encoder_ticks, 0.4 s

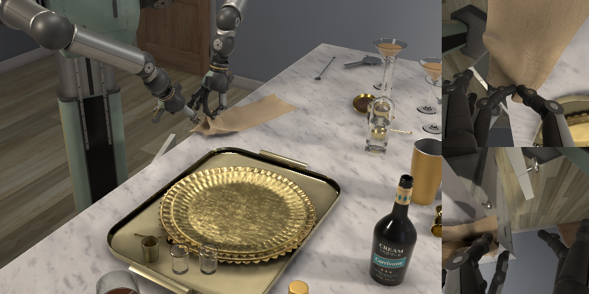R joints 95 -3 -120 102 -24 12 -10, 297 218 36, -35 51 -79, -87 -48 8, 78, tips 0 -49 145, 23 103 129, 0 47 147, -23 102 129. L joints -46 111 26 135 -50 -1 -10, 376 285 62, 8 -24 -97, 91 41 -2, 0, tips 0 11 144, 23 -78 145, 0 -5 146, -23 -77 145. Torso joints 816. Camera 1801 -417 861, -77 40 -50, 46 89 0
3131,2010,686,3206,1779,2185,1930,78,0,-49,145,23,103,129,0,47,147,-23,102,129,1530,3314,2343,3581,1475,2041,1935,0,0,11,144,23,-78,145,0,-5,146,-23,-77,145,816

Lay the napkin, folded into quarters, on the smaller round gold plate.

3126,2007,683,3197,1780,2187,1925,79,0,-49,145,23,103,129,0,47,147,-23,103,129,1483,3346,2346,3561,1516,1996,1920,0,0,-8,134,23,-78,145,0,26,126,-23,-78,145,816
